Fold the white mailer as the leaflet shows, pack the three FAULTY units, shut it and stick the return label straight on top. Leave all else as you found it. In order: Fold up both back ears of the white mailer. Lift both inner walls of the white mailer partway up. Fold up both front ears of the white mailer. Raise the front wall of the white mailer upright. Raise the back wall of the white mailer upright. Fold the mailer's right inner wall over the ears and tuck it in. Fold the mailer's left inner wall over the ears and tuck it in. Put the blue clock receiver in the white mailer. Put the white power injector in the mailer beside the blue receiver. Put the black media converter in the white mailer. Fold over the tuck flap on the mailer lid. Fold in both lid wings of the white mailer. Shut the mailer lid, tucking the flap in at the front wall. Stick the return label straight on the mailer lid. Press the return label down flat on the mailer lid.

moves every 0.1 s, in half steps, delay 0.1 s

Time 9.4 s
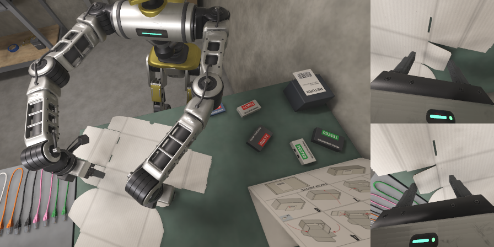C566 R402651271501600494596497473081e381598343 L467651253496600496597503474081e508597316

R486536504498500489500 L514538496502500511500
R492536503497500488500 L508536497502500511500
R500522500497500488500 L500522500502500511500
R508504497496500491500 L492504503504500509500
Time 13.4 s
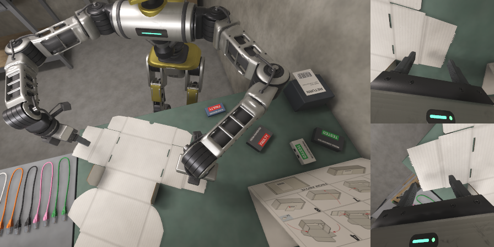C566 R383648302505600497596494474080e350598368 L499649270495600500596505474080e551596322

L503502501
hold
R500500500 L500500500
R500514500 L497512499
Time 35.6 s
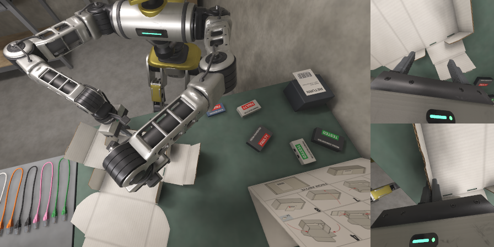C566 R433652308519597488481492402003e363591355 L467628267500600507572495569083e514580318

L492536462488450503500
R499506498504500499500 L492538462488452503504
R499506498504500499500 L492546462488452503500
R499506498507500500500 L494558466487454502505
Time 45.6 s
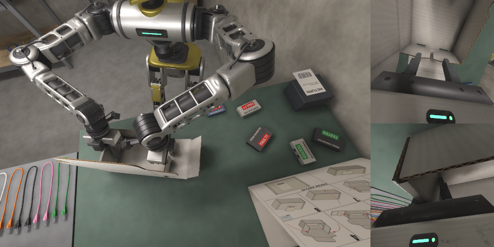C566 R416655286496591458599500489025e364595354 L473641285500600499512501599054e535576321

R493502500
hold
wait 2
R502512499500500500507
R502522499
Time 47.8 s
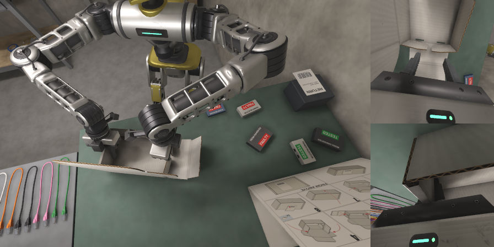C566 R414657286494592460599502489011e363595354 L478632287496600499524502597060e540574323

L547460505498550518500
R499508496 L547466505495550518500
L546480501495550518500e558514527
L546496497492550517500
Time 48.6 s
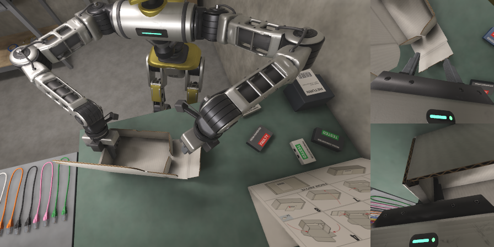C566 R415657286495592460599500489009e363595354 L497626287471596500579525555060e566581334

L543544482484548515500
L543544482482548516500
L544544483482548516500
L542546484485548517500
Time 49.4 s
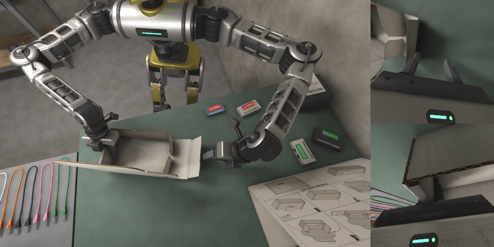C566 R415657286495592460599500489009e363595354 L513648281450587506586550492060e576597340

L453464505499502503500e488486489
L446468504502500506503
L441480505501500509500
L437490505501500509505
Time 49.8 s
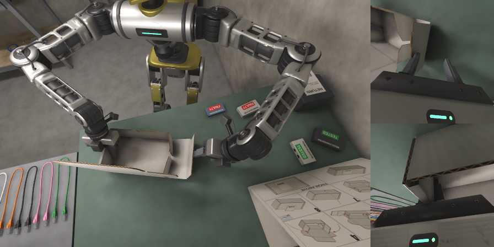C566 R415657286495592460599500488009e363596354 L503642282447585506584553491063e573595338

L438502507501500509500
L438510507502500506505
L439516506
L441516505500500500504
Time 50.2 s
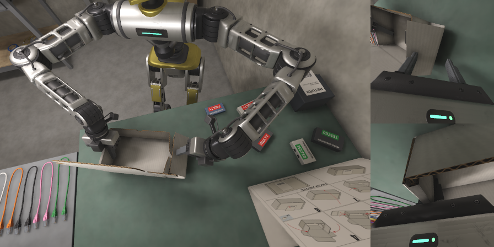C566 R415657286495592460599500488009e363596354 L489642283443582506582557491070e569596334

L448506505
L457494504500500500495e477488484
L462484503499500498500
L462482503499500496494
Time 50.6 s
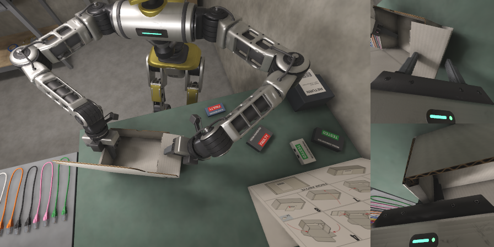C566 R415657286495592460599500488009e363596354 L479642284443582506582557491069e564595330

L462484503499500491500
L463486502498500487497
L462492503499500484500
L463496502498500482500
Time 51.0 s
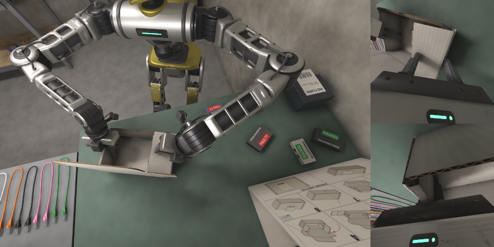C566 R415657286495592460599500488009e363596354 L471639285450586505586551491061e558591326

L475506502497500473500
L488514500497500466500
L496518498496500464500
L499520498495500463500e442468488
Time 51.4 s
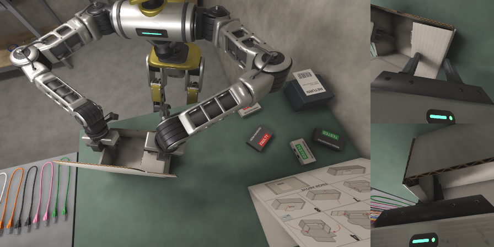C566 R415657286495592460599500488009e363596354 L467640286468595504594532490061e547586322

L501526494490500463500
L505532492484498468493
L508534487477498476500
L509534485472498483489
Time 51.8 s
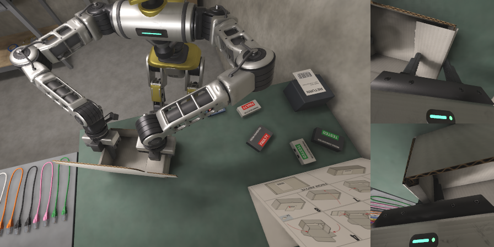C566 R415657286495592460599500488009e363596354 L467645285492600494599507489054e536581320

L510532482468498492500
L509530480464500500490
L509532477462500503500
L509534480464500504494
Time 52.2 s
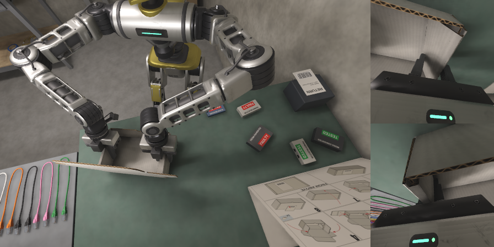C566 R415657286495592460599500488009e363596354 L469652281497595470599500489036e536579320

L511522488479500501500
L516506495494500502470
L514500496
hold
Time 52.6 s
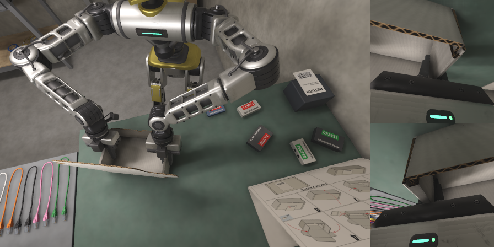C566 R415657286495591460599500488009e363596354 L472655279495591458599501489010e539580320

L501500497499500498500
hold
hold
hold
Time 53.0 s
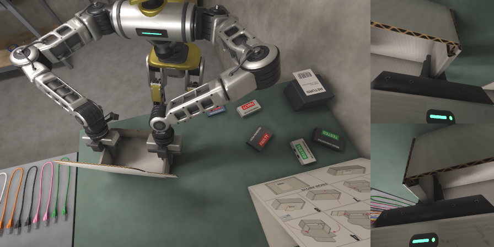C566 R415657286495591460599500488009e363596354 L472655279495591458599500489009e539580321

hold
hold
hold
L502510499500500500507
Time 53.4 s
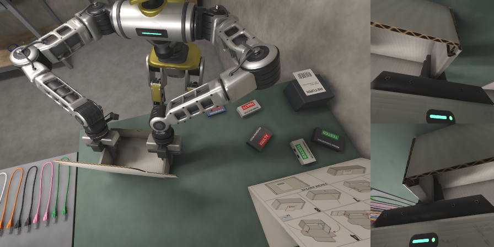C566 R415657286495591460599500488009e363596354 L472655279496591458599500489009e539580321

L502520499
L502530499
L502536499
L503536501
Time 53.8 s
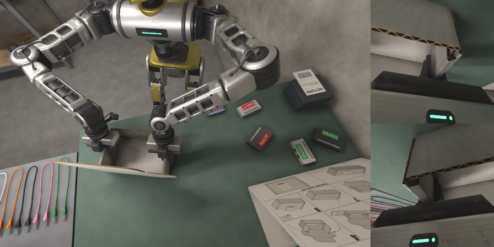C566 R415657286495592460599500488009e363596354 L472656279495590457599500489010e539580320

L503536501502500499510
L506538498500500493508
L511540498497500485500
L509540496496500486500
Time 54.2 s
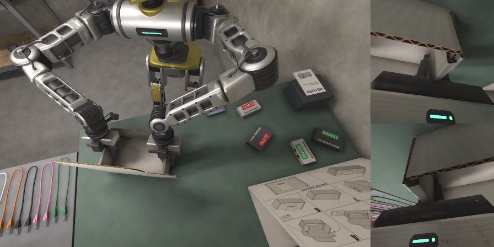C566 R415657286495592460599500488009e363596354 L472657279498591459599498489018e538581320

hold
L505540497497498495500
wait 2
L505526497496498498482
L503514498497498502500
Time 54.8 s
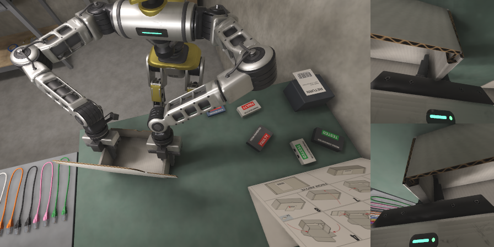C566 R415657286495592460599500488009e363596354 L472657279499591459599496488018e537581320

L502502496496498505500e507496503
L502492496495498503500e505490504
L502490496
R496508498
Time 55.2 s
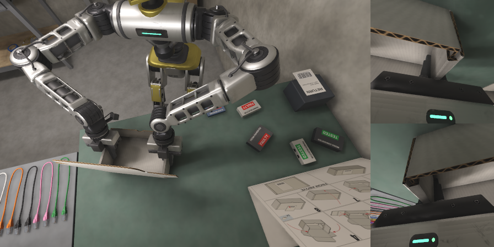C566 R415657286496591459599499488009e363596354 L472656279496591459599500489009e539580320

L501496497498500501500
hold
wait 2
L501510497
L501520497
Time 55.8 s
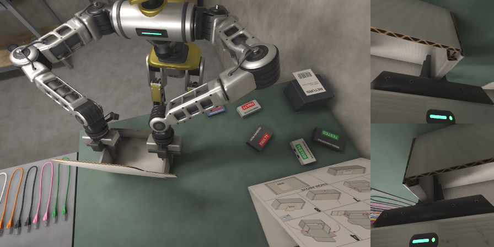C566 R415656286496591459599499488009e363596354 L472656279496591458599499489009e539579321

L502528499
L502534499
L502534499
hold
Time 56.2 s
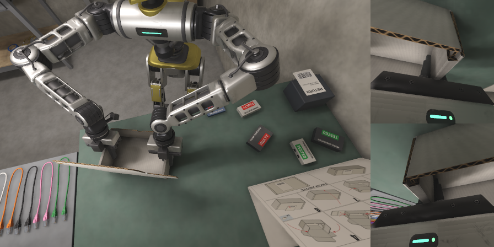C566 R415657286495592460599500487009e363596354 L472657279495592460599501489009e539581320

hold
hold
L506538498495498492510
L511542498493498486507
L511540498494500487500
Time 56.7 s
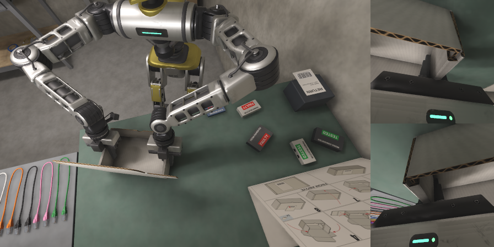C566 R415657286495592460599500487009e363596354 L472657279497592460599499489019e538581320

hold
hold
hold
hold
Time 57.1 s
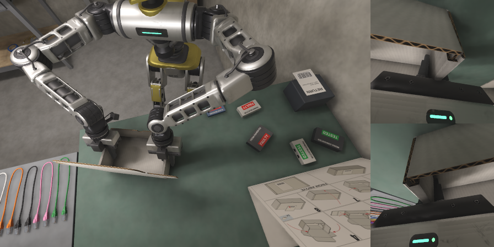C566 R415657286495592460599500487009e363596354 L473657279500592460599495488016e537580320

L506544498494498494503
L508546497492498491500
L508546497
L506546498494498494500
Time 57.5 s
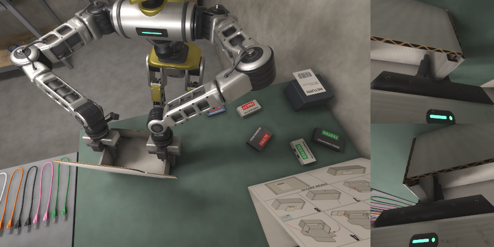C566 R415657286495592460599500487009e363596354 L473657279502591459599493489019e536580320

hold
hold
R497502495 L499520498494498506500
R497498495 L494498499495498515481
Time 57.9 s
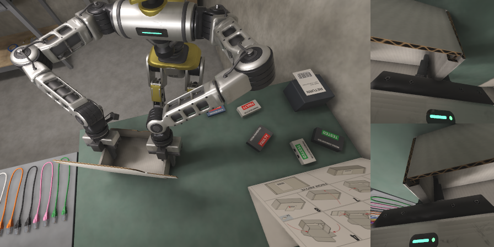C566 R415657286495592460599500487009e363596354 L473657279502591460599493489020e536580320

R497496495 L496494498493498512500
L498496497
L501498497
R497500502 L501500497497500499500
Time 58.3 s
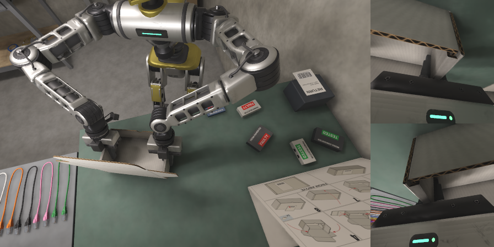C566 R415656286495591458599500488009e363595355 L472656279495591459599500489009e539581320

R493502512500508500500 L496500493497508499500
R490502518500514500500 L490500488497514499500
R492502513503510501500 L493502490497510499500
R494502506503504501500
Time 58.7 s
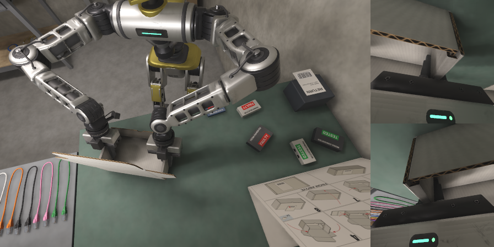C566 R414656288493590457598500483009e362595355 L471656278493591459599500484009e539581320

R497502502 L501502497
hold
R498500501502500499519 L502500499499500498519
R498492501 L502490499
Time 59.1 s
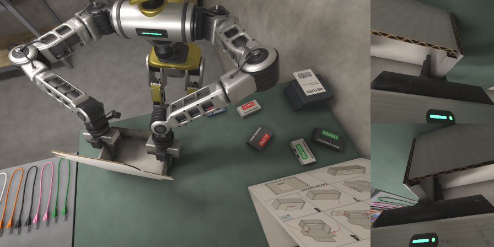C566 R414656288492590458598500481009e362595355 L470656277492591459598500482009e539581320

R497476499 L502476499
R502446492 L501448494
R506424487501498502506 L506420494500502500506e511462517
R502422499506498501500e508456502 L521406515511506495500e523454524
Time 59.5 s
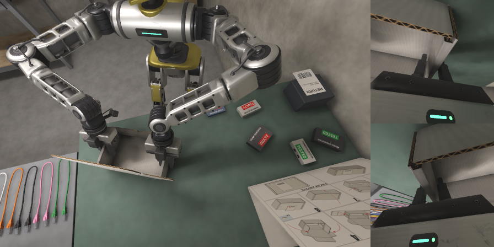C566 R413651288493591459598499481028e362593356 L471650277493591459598500482028e540578321

R493432514511500498503 L539408541521512489510
R483442528512500497500 L554432565523522480500
R474454536512500497503 L564462580521534474518
R466468543511500498500 L570482586522542471500
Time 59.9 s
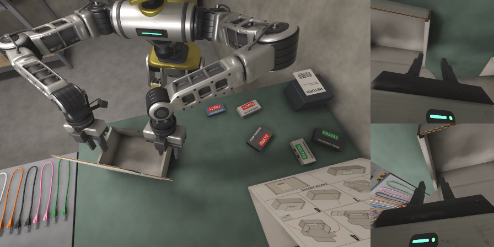C566 R412635290493593464598500482037e361585357 L478632284497595470596495473044e546570327

R460480548509500499500 L570492586523544473511
R455486548507500500500 L570504586523544473500e542496528
R453488549507500500500 L570512586526544474503e541500526
R455488551508500497500 L571518587527544475500e541510523
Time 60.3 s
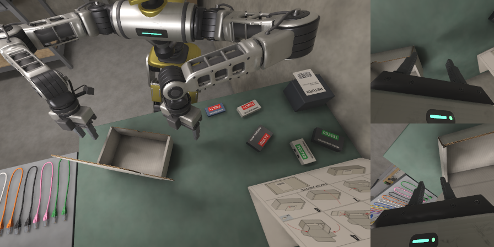C566 R404630300494595470598500482040e354583365 L493630302508598484581484443073e557569333

R455488548508500497500 L571526587528544477500e540518521
R455488548507500500500 L571536587530542480500e540524521
R456488550507500500500 L570542586531542482500e539528520
R456488550507500500500 L570546586531544482500e538532518
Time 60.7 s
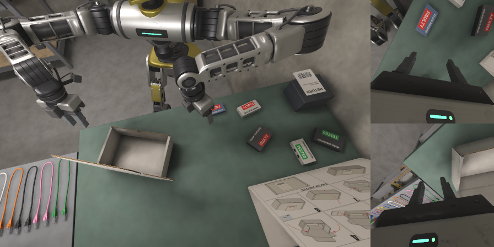C566 R394627311496597475598500482040e347584376 L508634320521598498556487418076e566572338

R458490546507500500500 L564546580531540485500e533532517
R473494527504502499500 L540528550520524490500
L515510519
R498500501502500499500
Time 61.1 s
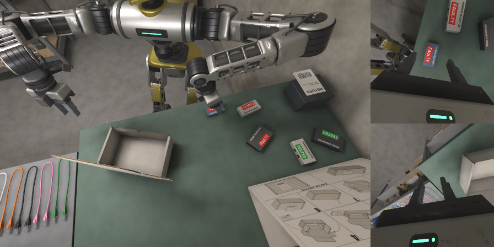C566 R386625320496598479598500482040e343585385 L520643335532594510531499405076e572578342

hold
R500500500
L499504498
L502524499
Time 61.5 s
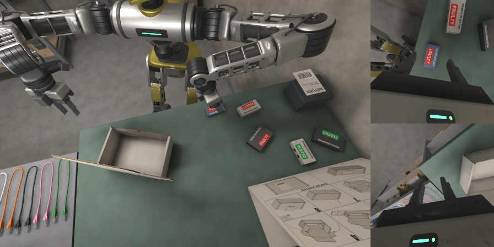C566 R386625320497598480598500482040e343585385 L520643336533594510531500405076e572578342

L503544501
L503554501
L500554500500500500488
L500546500
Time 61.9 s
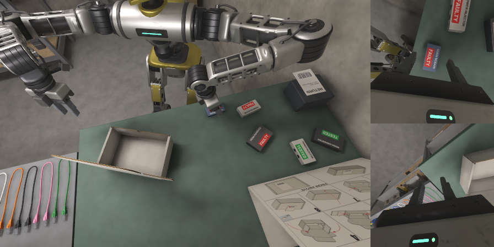C566 R386625320497598480598500482040e343585385 L521651336533594510531500405076e572581340

L500532500500500500464
L500516500
hold
hold
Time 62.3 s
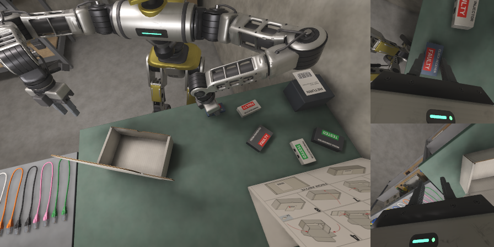C566 R386625320497598480598500482040e343585385 L521657336533594511531500405041e571584338

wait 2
L497500499498498501500
L488468493494488502500e498482504
L480434487488474503500e495462510
L468436480482460502500
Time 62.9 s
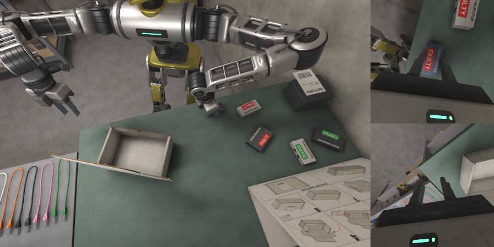C566 R386625319497598480598500482040e343585385 L520655335533594510534498406041e571583338

L460462476481450500500
L458480472479446501500
L458484472478444503500
L459486474479444504500e470478486
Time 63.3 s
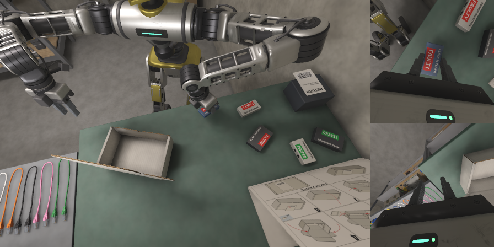C566 R386625319497598480598500482040e343585385 L512645330529596507564487424041e566576336

L459488474481444503500e468476487
L462488475483444504500e471480488
L463486476484444505500
L463486476486444507500
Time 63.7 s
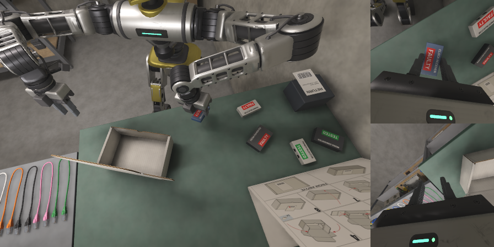C566 R386625320497598480598500482040e343585385 L503642325524597504589480459041e559571333

L464488478486444507500
L465488480487444509500
L465486480488442508500e483484499
L467486479488442508500e481482500
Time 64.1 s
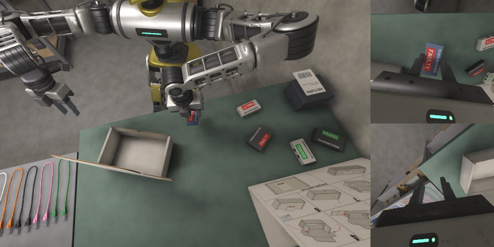C566 R386625320497598480598500482040e343585385 L496640320518598503598482500041e555569332

R500500500 L467488479489444509500e483484499
L467488479488444510500
L467488479488442510500
L465488480489442509500
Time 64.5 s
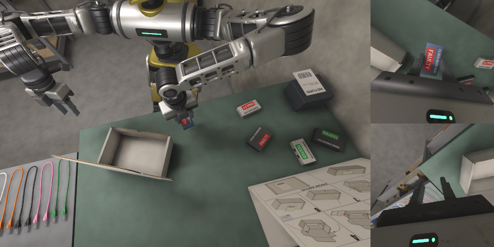C566 R386625320497598480598500482040e343585385 L489637315510599501590490542041e551566332

L466488477489444509500
L466486477488444508500
L469486477488442508500e473478503
L469486477489442509500e473476506
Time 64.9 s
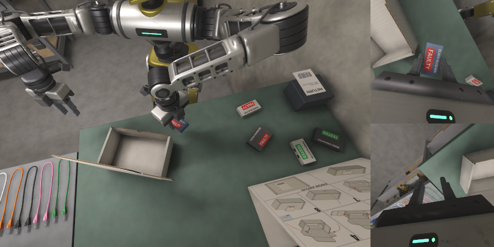C566 R386625320497598480598500482040e343585385 L481634311505600495565501576041e547563331

L469486477488444510500
L468486476488444510500
L469488477488442508500
L468488476489442509500
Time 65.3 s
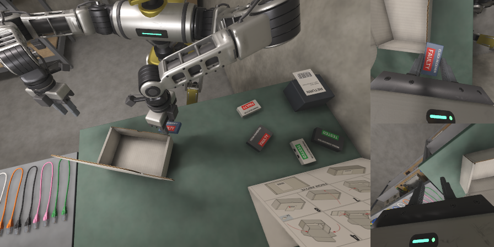C566 R386625320497598480598500482040e343585385 L474631306501599488528511595041e541558332

L468488476488444510500
L468490476489444512500e461480506
L466492477490442511500
L466496477493442514500
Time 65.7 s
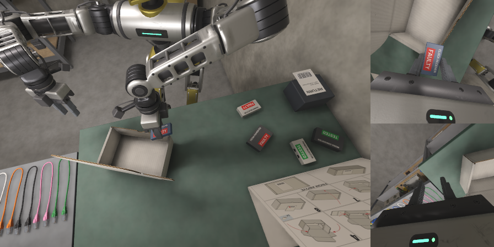C566 R386625320496598480598500482040e343585385 L467629301501598481485519597041e533555332

L465498475494444516500
L465502475495444518500
L460506476493444519500
L459508474494446520500
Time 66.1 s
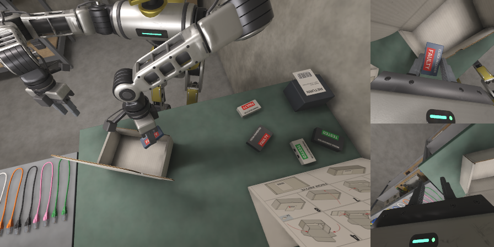C566 R386625320496598480598500482040e343585385 L460629295499597476444519581041e525553332

L461508473494446520500
L461510473495446522500e458498501
L461510473495446522500
L461508473495446522500
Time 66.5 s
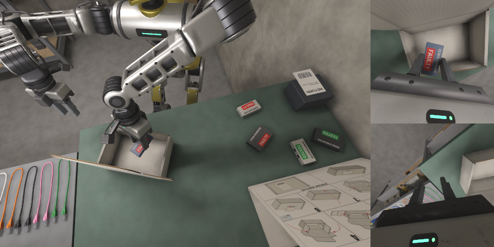C566 R386625320496598480598500482040e343585385 L451631290495596471415511551041e517553332

L465510475496448519500e463512495
L479506485496468512500e478510495
L492502495499488506500
hold
